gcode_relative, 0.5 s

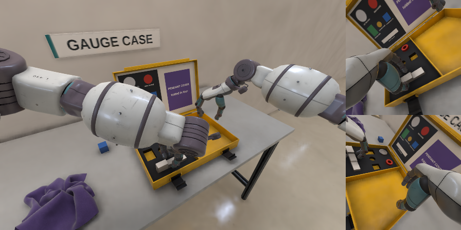R 829 -180 131, 0 -1 -100, 44 90 -1, 55, tips 22 20 153, 30 96 154, 6 96 154. L 622 7 61, -1 7 -100, -87 -50 -3, 33, tips 21 -31 153, 34 -84 154, 9 -85 154. Base. Head 0 35. Camera 240 -1 537, 82 0 -57, -1 -100 0

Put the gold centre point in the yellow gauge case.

T1 G91 G1 X0.0 Y0.0 Z0.0 A0.0 B0.0 C0.0 S55.4
T2 G91 G1 X-0.2 Y0.3 Z23.8 A0.0 B0.0 C0.0 S32.8
